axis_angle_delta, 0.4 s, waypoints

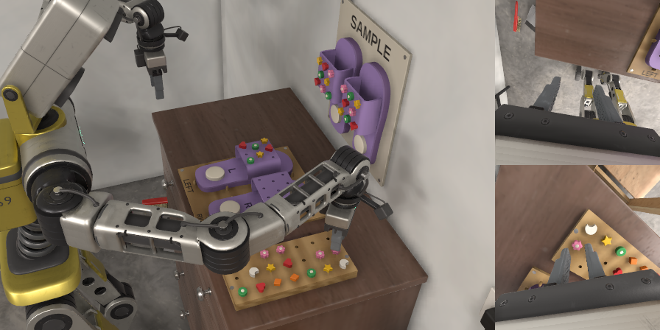R 572 -323 42, 0 0 -100, -69 -73 0, 25. L 333 252 140, 0 0 -100, -6 -100 0, 56. Base. Camera 100 -985 920, 28 71 -65, 93 -37 0

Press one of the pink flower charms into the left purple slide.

right position: 0.0 0.1 -2.6; rotation: -0.07 0.03 1.00 5.9
base: 0.0 0.0 0.0
